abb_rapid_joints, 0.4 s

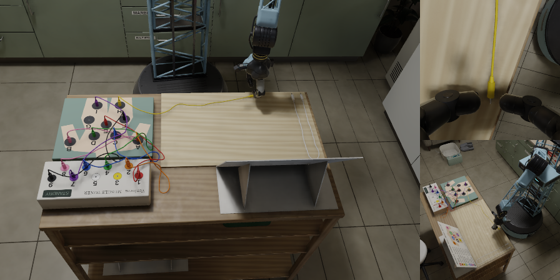R joints -37 57 -21 108 46 24 156, 637 211 847, 0 -1 -100, -100 -10 0, 22, tips 0 -24 158, 30 125 157, 0 21 160, -30 122 159. Torso joints 653. Base. Camera 1691 -246 1970, -58 16 -80, 19 98 6
MoveAbsJ [-37.0,57.0,-20.9,107.6,46.2,24.0,156.2], vmax, fine, tool0;
g_MoveTo 21.7;
Set_thumb [0.0,-23.7,157.8];
Set_index [30.3,124.9,156.8];
Set_middle [0.0,21.3,160.1];
Set_ring [-30.3,122.0,159.4];
Set_torso [653.3];
Set_base [0.0,0.0,0.0];

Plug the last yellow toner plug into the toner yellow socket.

MoveAbsJ [-36.9,57.5,-20.6,107.3,46.4,23.7,156.1], vmax, fine, tool0;
g_MoveTo 21.6;
Set_thumb [0.0,-23.4,157.8];
Set_index [30.3,125.1,157.1];
Set_middle [0.0,21.5,159.6];
Set_ring [-30.3,125.4,156.1];
